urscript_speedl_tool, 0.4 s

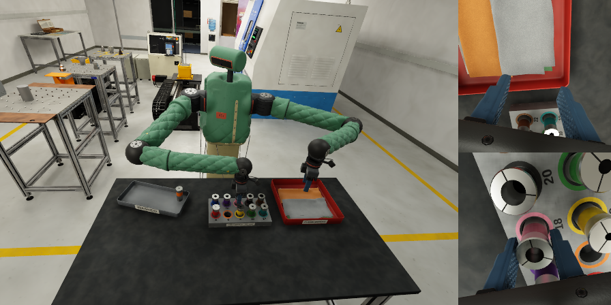R 108 822 802, 0 100 1, 4 1 -100, 36. L 422 690 786, 0 100 -1, -22 -1 -98, 56. Base. Camera 1747, 4 56 83, 100 -7 0

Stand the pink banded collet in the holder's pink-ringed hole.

speedl(in_tool([-0.002, 0.001, 0.004, 0.00, 0.00, 0.00]), a=5) # right
rq_move(143) # right
speedl(in_tool([0.000, 0.000, 0.000, 0.00, 0.00, 0.00]), a=5) # left
rq_move(125) # left
set_base([0.000, 0.000, 0.000])
